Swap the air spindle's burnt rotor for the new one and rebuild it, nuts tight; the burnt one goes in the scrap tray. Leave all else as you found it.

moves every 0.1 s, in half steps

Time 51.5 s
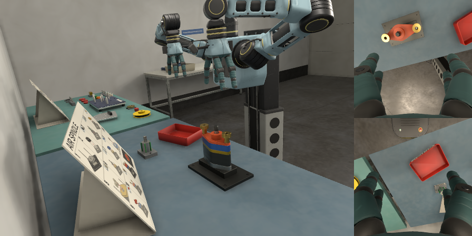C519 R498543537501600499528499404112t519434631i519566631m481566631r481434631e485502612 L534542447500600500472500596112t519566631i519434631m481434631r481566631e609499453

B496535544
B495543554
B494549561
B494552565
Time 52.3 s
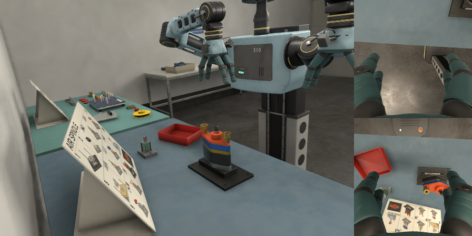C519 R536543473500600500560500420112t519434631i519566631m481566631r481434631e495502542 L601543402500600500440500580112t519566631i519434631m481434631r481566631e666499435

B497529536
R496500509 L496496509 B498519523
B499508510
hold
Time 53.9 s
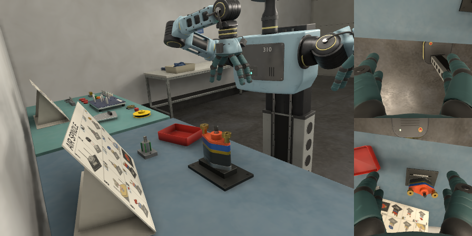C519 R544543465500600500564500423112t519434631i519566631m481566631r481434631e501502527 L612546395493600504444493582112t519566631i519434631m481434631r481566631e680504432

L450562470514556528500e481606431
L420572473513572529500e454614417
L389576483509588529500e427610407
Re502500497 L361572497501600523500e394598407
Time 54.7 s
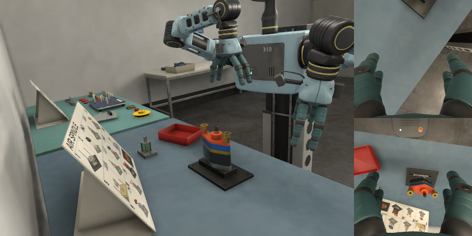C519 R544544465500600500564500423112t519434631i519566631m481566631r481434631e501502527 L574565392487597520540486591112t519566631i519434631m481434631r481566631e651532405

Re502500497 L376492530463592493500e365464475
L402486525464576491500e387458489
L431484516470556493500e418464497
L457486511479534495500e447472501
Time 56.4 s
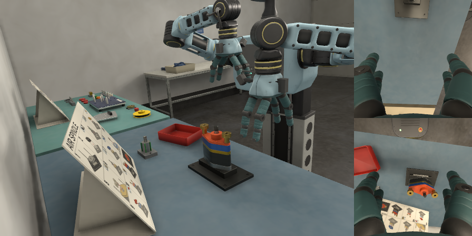C519 R544543465500600500564500423112t519434631i519566631m481566631r481434631e501501527 L553563397500600500582500557112t519566631i519434631m481434631r481566631e628524402

R481508509500536500500t500512500i500488500m500488500r500512500 L481500529498516499500t500488500i500512500m500512500r500488500
R465516514500568500500t500511500i500489500m500489500r500511500 L465500551500530500500t500488500i500512500m500512500r500488500
R451520519500596500500t500511499i500489499m500489499r500511499 L451500570500542500500t500489500i500511500m500511500r500489500
R442526522500614500500t500511500i500489500m500489500r500511500e480496545 L439502587500552500500t500489500i500511500m500511500r500489500
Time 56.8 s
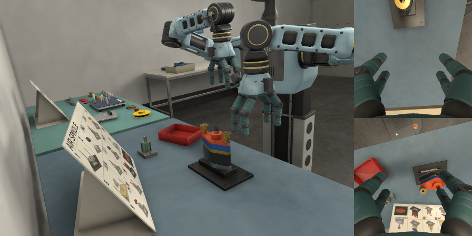C519 R538546467500600500528500404086t519450631i519552631m481552631r481448631e498502531 L547564405500600500591500542086t519550631i519448631m481448631r481552631e623524402

R436528523500624500500t500511500i500489500m500489500r500511500e482494549 L434502596500556500500t500489500i500511500m500511500r500489500
R435528524499628502500t500512500i500488500m500488500r500512500e482494549 L434502596500556500500t500489500i500511500m500511500r500489500
R435528524499630502500t500512500i500489500m500489500r500511500e483496547 L439502589502554501500t500489500i500511500m500511500r500489500
R435530524499630502500t500512500i500489500m500489500r500511500e484498545 L451502573502544501500t500489500i500511500m500511500r500489500
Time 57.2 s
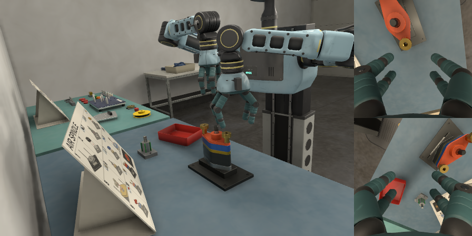C519 R527551470500600500456500410058t519464631i519538631m481538631r481462631e495501539 L536564420500600500599500511059t519536631i519461631m481461631r481539631e611523404

R435530524500630500500t500512500i500488500m500488500r500512500e488498543 L464502556502532501500t500488500i500511500m500511500r500489500
R436530523500630500500t500512500i500488500m500488500r500512500 L481500533500518500500t500488500i500512500m500512500r500488500
R436530523500632500500t500512500i500488500m500488500r500512500 L491498516t500487500i500512500m500512500r500488500
R436528523499632502500t500508500i500487500m500487500r500513500 Lt500489500i500513500m500513500r500487500
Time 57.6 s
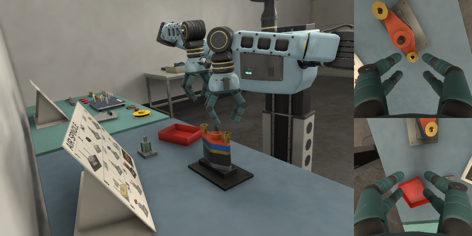C519 R515557474501600500406501466030t519479631i519525632m481525632r481475632e493501546 L532564425501600500600499500031t519521632i519474632m481474632r481526632e605523406

R436528523502630501500t500506500i500494500m500494500r500506500e493498532 Lt500494499i500511499m500508499r500492499
R437528521502628501500i500494500m500494500r500506500e496496529 Lt500497499i500506499m500506499r500494499
R440528521502620501500t500504499i500495498m500495498r500505498e497498525 Lt500497499i500504499m500504499r500496499
R451522519499600502500t500509497i500486495m500486495r500514495e497500520 Lt500492497i500510496m500512496r500488496
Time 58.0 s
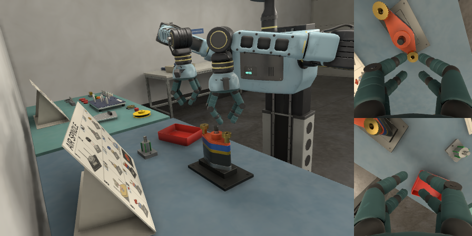C519 R505562477501600500407501537016t519485631i519517631m481517631r481483631e492501552 L532564425501600500600499500017t519515630i519483631m481482631r481518631e605523406

R465516514499574502500t500501500i500498500m500498500r500502500 Lt500498500i500505499m500505499r500495499
R481508509499544502500t500498501 Lt500493498i500513496m500513496r500487496
R492504504 Lt500504502i500496502m500496502r500504502
hold
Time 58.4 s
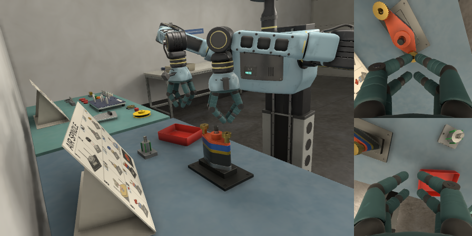C519 R501563478500600500420500560014t519485631i519515631m481515631r481485631e492501554 L532564425501600500600499500007t519512630i519489629m481489629r481511629e605523406

R502500501502502501500t500499500
hold
hold
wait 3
R503498502 L503500500
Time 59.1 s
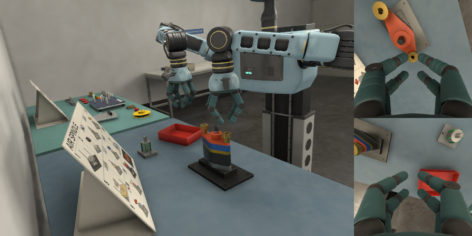C519 R501563478500600500420500560016t519484631i519516631m481516631r481484631e492501554 L532564425501600500600499500016t519516631i519484631m481484631r481516631e605523406

hold
hold
R503498502
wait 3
L502506501500506500500
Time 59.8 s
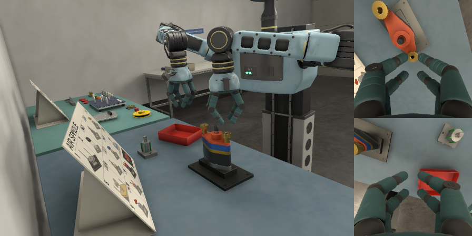C519 R501563478500600500420500560016t519484631i519516631m481516631r481484631e492501554 L532564425501600500600499500016t519516631i519484631m481484631r481516631e605523406

L502516501500510500500
L502528501500516500500
L502536501500518503500
L502538501500516503500
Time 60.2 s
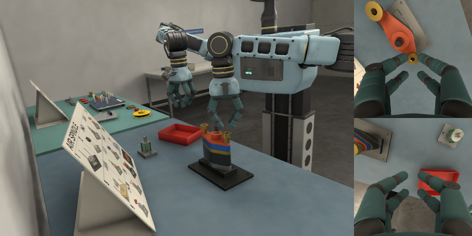C519 R501563478500600500420500560016t519484631i519516631m481516631r481484631e492501554 L532568425500600500600500492016t519516631i519484631m481484631r481516631e606525406

L502536501500510500500
L500532503500506500500
L500528503t500495500i500505500m500505500r500495500
L500518503
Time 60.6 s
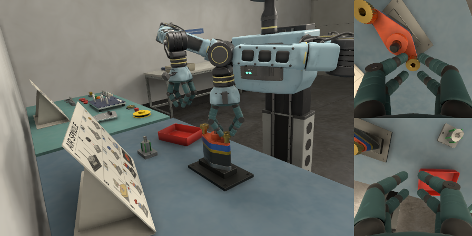C519 R501563478500600500420500560016t519484631i519516631m481516631r481484631e492501554 L532574425500600500599500488014t519515631i519485631m481485631r481515631e606527406

L502508501t500495500m500505500r500495500
Lt500495500i500505500m500505500r500495500
Lt500495500i500505500m500505500r500495500
L502500501t500494500i500505500m500505500r500495500
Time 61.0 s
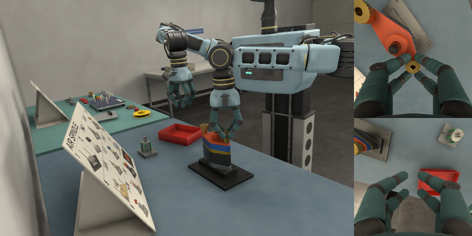C519 R501563478500600500420500560016t519484631i519516631m481516631r481484631e492501554 L532575425500600500599500487003t519509632i519490631m481490631r481510631e606528406

Li500499500m500506500r500501500
Lt500496498i500505498m500505498r500495498
Lt500492495i500512494m500512494r500487494
Lt500488493i500519490m500518489r500480490
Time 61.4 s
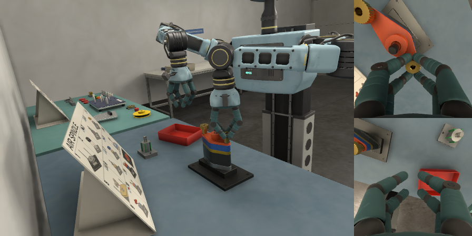C519 R501563478500600500420500560016t519484631i519516631m481516631r481484631e492501554 L532575425500600500599500487000t519507632i519491631m481492632r481509631e606528406

L502500501500492500500t499486493i500520490m500520489r500480490
L502498501500450500500t499488494
L502498501500402500500m500518491
L502498501500368500500e500496500
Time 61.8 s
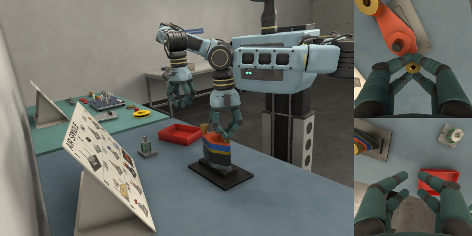C519 R501563478500600500420500560016t519484631i519516631m481516631r481484631e492501554 L532576425500600500599500511000t519505630i519493630m481494630r481506630e606528406

L502498501500352500500
L502498501500346500500
L502498501498346499500
L502498501498346499500
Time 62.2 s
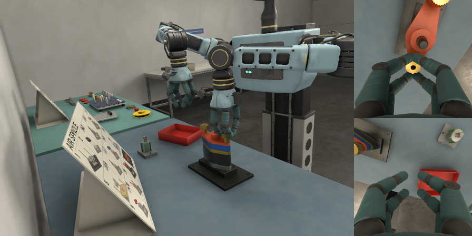C519 R501563478500600500420500560016t519484631i519516631m481516631r481484631e492500554 L532576425500600500556499583000t519505630i519494630m481494630r481506630e606528406

L502498501497346500500e496494502
L502498501499344502500
L502498501499344502500
L500498503500344500500
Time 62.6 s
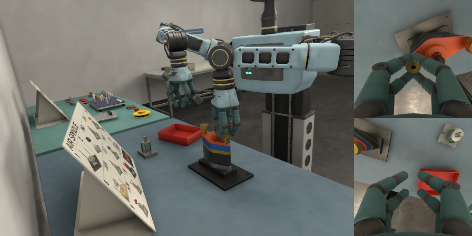C519 R501563478500600500420500560016t519484631i519516631m481516631r481484631e492501554 L532576425500600500470500595000t519505630i519494630m481494631r481506630e606527406

L500498503500346500500
L502498501500346500500
L502498501500346500500m500518490e500494500
L502498501500344500500
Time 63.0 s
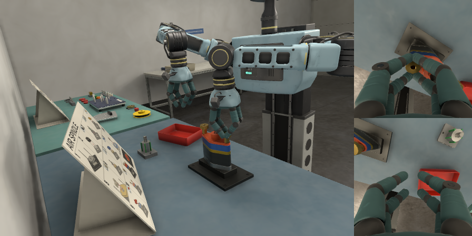C519 R501563478500600500420500560016t519484631i519516631m481516631r481484631e492501554 L532576425500600500412500547000t519505630i519494630m481494631r481506630e606527406

L502498501498344499500
L502498501498344499500
L502498501498346499500
L502498501500346500500
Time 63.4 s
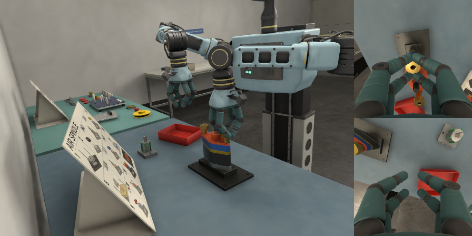C519 R501563478500600500420500560016t519484631i519516631m481516631r481484631e492500554 L532575425500600500414500450000t519505630i519494630m481494631r481506630e606526406

L502498501500346500500e496492502
L502498501500344500500
L502498501500344500500
L502498501500344500500
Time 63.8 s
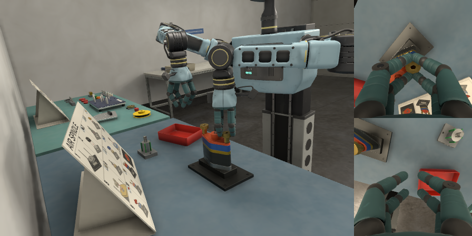C519 R501563478500600500420500560016t519484631i519516631m481516631r481484631e492501554 L532575425500600500485500401000t519505630i519494630m481494631r481506630e606525406

L502498501500346500500
L502498501500346500500
L502498501500354500500r500483491
L502498501500396500500t499493497i500512494m500512494r500489494
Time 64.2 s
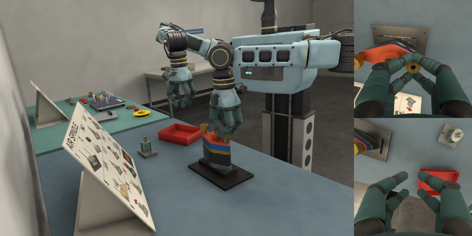C519 R501563478500600500420500560016t519484631i519516631m481516631r481484631e492501554 L532575425500600500559500419000t519505630i519494630m481494631r481506630e606525406

L502498501500454500500t499503499i500501498m500500498r500500498
L502498501500532500500t499509500i500493500m500492500r500508500
L502498501500594500500t499510501i500491501m500491501r500509501
L502498501500632500500t499509501i500491501m500491501r500509501e496496502
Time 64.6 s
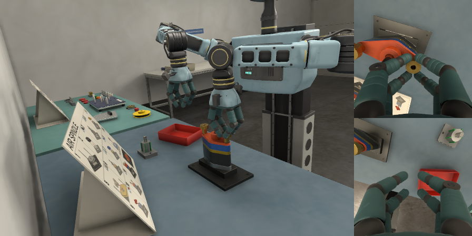C519 R501563478500600500420500560016t519484631i519516631m481516631r481484631e492501554 L532575425500600500567500426008t519512630i519489630m481489630r481511630e606525406

L502498501500648500500t500505501i500494501r500506501
L502498501500652500500t500501500i500499500m500499500r500502500
L502498501500654500500t500499500i500501500r500499500
L503500502500654500500t500498500
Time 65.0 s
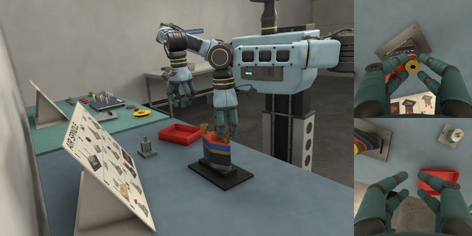C519 R501563478500600500420500560016t519484631i519516631m481516631r481484631e492501554 L532575425500600500498500400017t518517631i519484631m481484631r481516631e606525406

L503500502500654500500
L503500502500654500500
L502498501500654500500
L502498501499654502500
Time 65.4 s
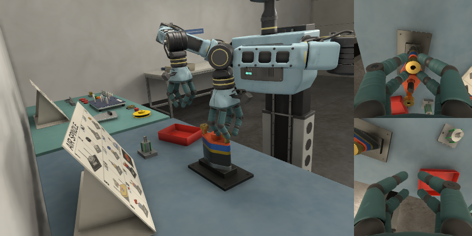C519 R501563478500600500420500560016t519484631i519516631m481516631r481484631e492501554 L532575425501600500415501448014t518515631i519485631m481485631r481515631e606526406

L502498501499654502500
L502498501500654500500e500500500
L502500501500654500500
L502500501500654500500
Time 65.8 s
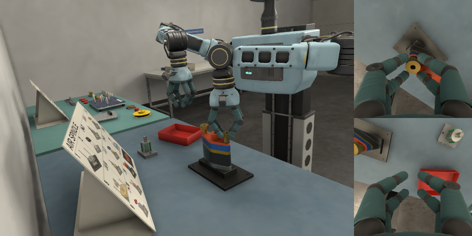C519 R501563478500600500420500560016t519484631i519516631m481516631r481484631e492501554 L532575425500600500406500534014t518515631i519485631m481485631r481515631e606526406

L502500501502654501500
L502498501500654500500
L502498501500654500500
L503498502500654500500
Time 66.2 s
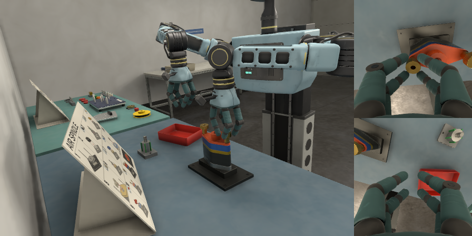C519 R501563478500600500420500560016t519484631i519516631m481516631r481484631e492500554 L532575425500600500457500590014t518515631i519485631m481485631r481515631e606527406

L503498502500654500500
L502500501500654500500e500500500
L502500501500654500500
L502500501500654500500
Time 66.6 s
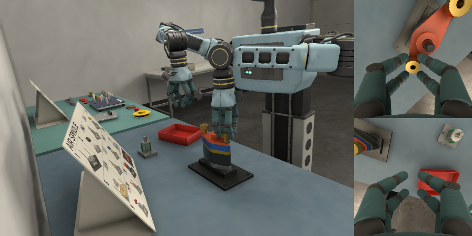C519 R501563478500600500420500560016t519484631i519516631m481516631r481484631e492500554 L532575425500600500543500590014t518515631i519485631m481485631r481515631e606527406

L502500501501654498500t500495500i500505500m500505500r500495500
L502498501501654498500
L502498501500646500500t500495500i500505500m500505500
L502498501500604500500t500495500i500505500m500505500r500495500
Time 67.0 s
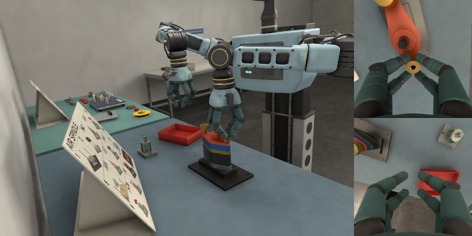C519 R501563478500600500420500560016t519484631i519516631m481516631r481484631e492500554 L532575425500600500599500513005t518510631i519489631m481489631r481511631e606528406

L502500501500558500500t500501500i500505500m500505500r500495500
Li500499500m500505500r500501500
Lt500497499i500505498m500504498r500496498
Lt500491497i500511495m500510495r500489495
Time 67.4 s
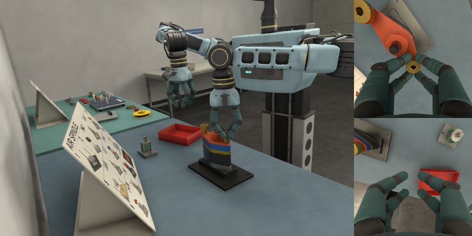C519 R501563478500600500420500560016t519484631i519516631m481516631r481484631e492500554 L532575425500600500599500487003t519510631i519491631m481493631r481510631e606528406

Lt500489496i500514493m500513493r500485493
L502498501500472500500
L502498501500426500500
L502496501500382500500i500512494e499492502
